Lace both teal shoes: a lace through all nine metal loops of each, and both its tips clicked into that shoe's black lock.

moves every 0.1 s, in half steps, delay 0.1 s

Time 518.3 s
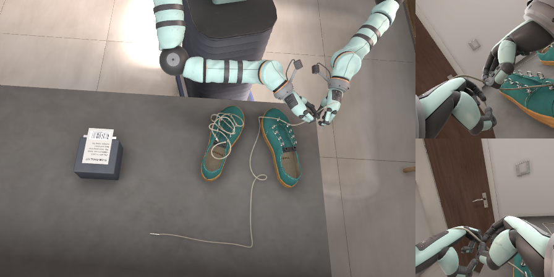C567 R599722366586549489498480402000t515532591i516544592m505536562e488706403 L604731364468584456507548588007t515475590i515446592m506464562e663691461

Rt500505499i500495498
Rt500502499i500498499
Rt501505496i501494496m500500499
Rt501508495i502491494m500500497
Rt501509495i502491494
Rm500500497
Rm500500497
hold
Rm500500497
hold
R498496502502500500500m500500498
R498484502503500507500m500501498
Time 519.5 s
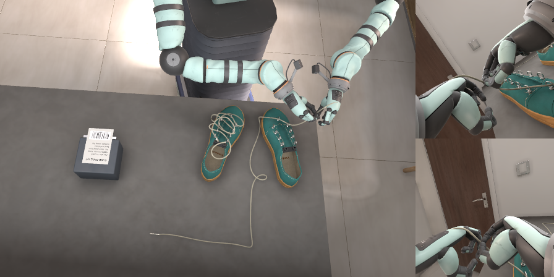C567 R599722366586549489498481402000t515533591i516543592m505536555e488706403 L604731364468584456507548588007t515475590i515446592m506464562e663691461

R496470501502500513500
R494466501503498519500
R495464503505498521500m500501499 L500498502
R493462503504498525500 L508500503
R491460503505498529500e513434474 L515502505
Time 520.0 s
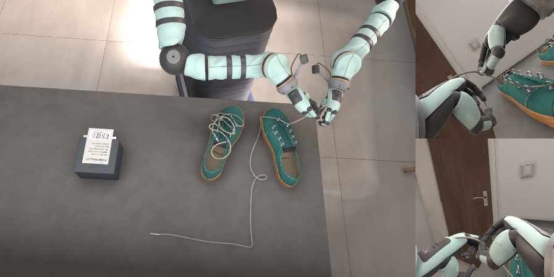C567 R598715366578562491502484401000t515533591i516543592m505538553e490695397 L604731364468584456507548588007t515475590i515446592m506464562e663691462

R491462503504498533500e519426475 L520504503
R491462503506496536500 L522506504
R492462501506496536500 L523506506
R490462500506498538500 L521504506
R491464503506498536500 L520504503
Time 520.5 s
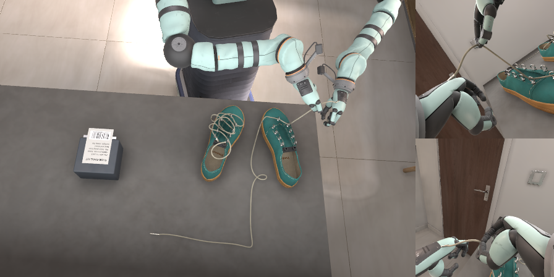C567 R596707366555584497509490401000t515533591i516543592m505538553e496676392 L611733364468584456507548588007t515475590i515446592m506464562e665690465

R493468503505498531500 L518504503
R493480503503498519500 L510502504
hold
hold
hold
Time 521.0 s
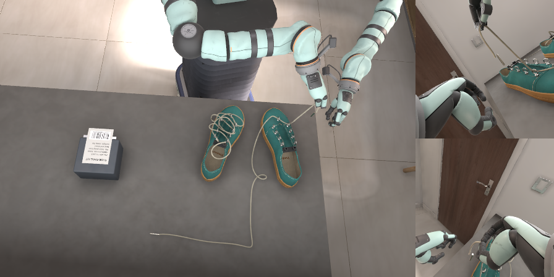C567 R594702366538592500511495401000t515533591i516543592m505538553e500670392 L614735365468584456507548588007t515475590i515446592m506464562e665690466

hold
hold
hold
hold
R498496502
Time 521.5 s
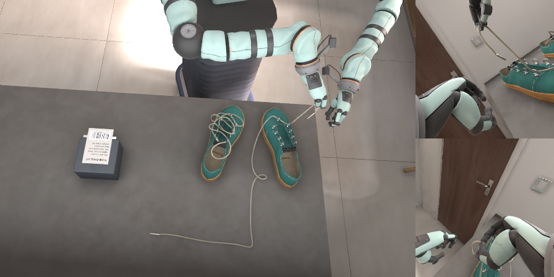C567 R594702366538592500511495401000t515533591i516543592m505538553e500670392 L614735365468584456507548588007t515475590i515446592m506464562e665690466

hold
hold
hold
hold
hold
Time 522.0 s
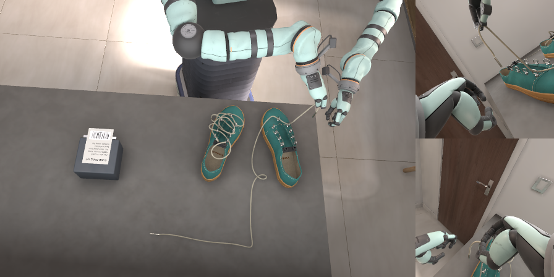C567 R594702366538592500511495401000t515533591i516543592m505538553e500670392 L614735365468584456507548588007t515475590i515446592m506464562e665690466

hold
hold
hold
hold
hold
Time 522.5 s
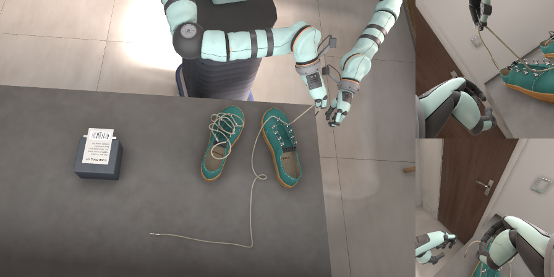C567 R594702366538592500511495401000t515533591i516543592m505538553e500670392 L614735365468584456507548588007t515475590i515446592m506464562e665690466

hold
hold
hold
hold
hold
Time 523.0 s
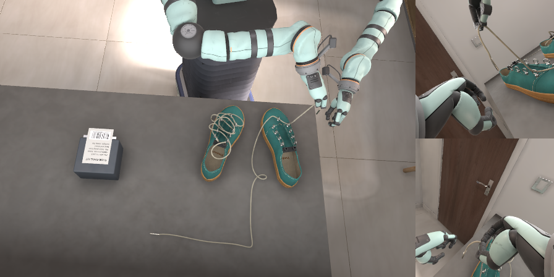C567 R594702366538592500511495401000t515533591i516543592m505538553e500670392 L614735365468584456507548588007t515475590i515446592m506464562e665690466

hold
hold
hold
hold
hold
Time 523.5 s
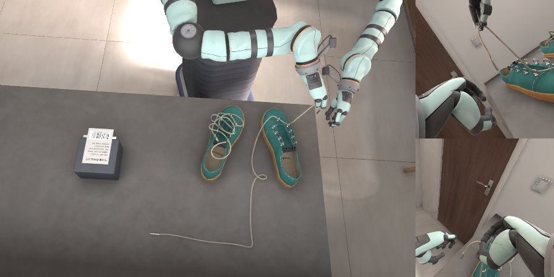C567 R594702366538592500511495401000t515533591i516543592m505538553e500670392 L614735365468584456507548588007t515475590i515446592m506464562e665690466

hold
hold
hold
hold
hold
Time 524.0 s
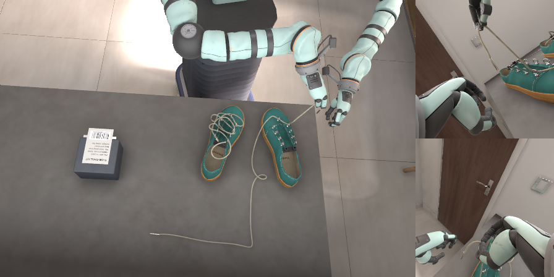C567 R594702366538592500511495401000t515533591i516543592m505538553e500670392 L614735365468584456507548588007t515475590i515446592m506464562e665690466

hold
hold
hold
hold
hold
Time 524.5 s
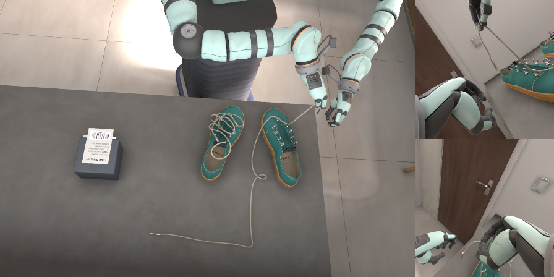C567 R594702366538592500511495401000t515533591i516543592m505538553e500670392 L614735365468584456507548588007t515475590i515446592m506464562e665690466

hold
hold
hold
hold
hold
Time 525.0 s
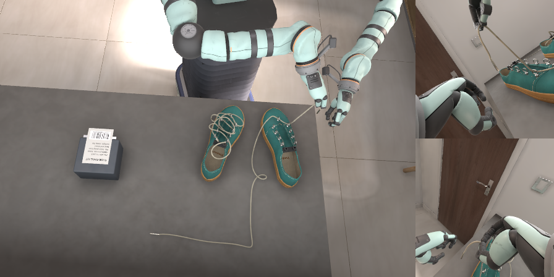C567 R594702366538592500511495401000t515533591i516543592m505538553e500670392 L614735365468584456507548588007t515475590i515446592m506464562e665690466

hold
hold
hold
hold
hold
